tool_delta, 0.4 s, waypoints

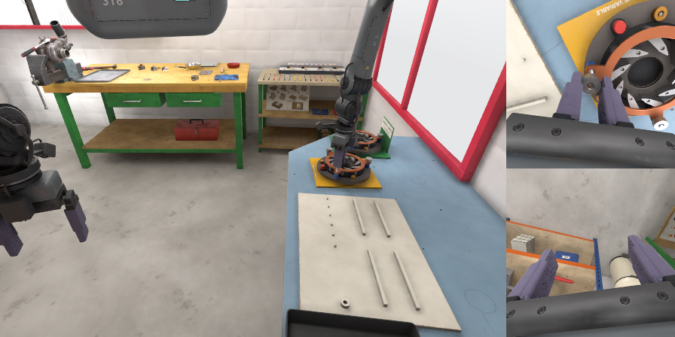R -362 354 352, 0 100 0, 95 0 30, 94. L 313 513 889, 0 100 0, 58 0 81, 25. Base. Camera 613, -1 52 86, 100 1 0

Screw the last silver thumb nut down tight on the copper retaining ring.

R500500500 L500500503500500500475 B500500500
